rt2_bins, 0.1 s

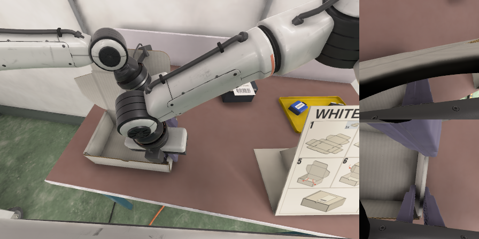R 342 39 40, 16 -16 -97, -10 -99 14, 16. L 422 37 97, 2 -42 -91, -9 -90 42, 0. Head 3 53. Camera 143 3 493, 60 3 -80, 5 -100 0

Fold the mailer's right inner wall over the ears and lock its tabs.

0 128 128 128 128 128 128 229 128 128 128 128 128 128 255 128 128
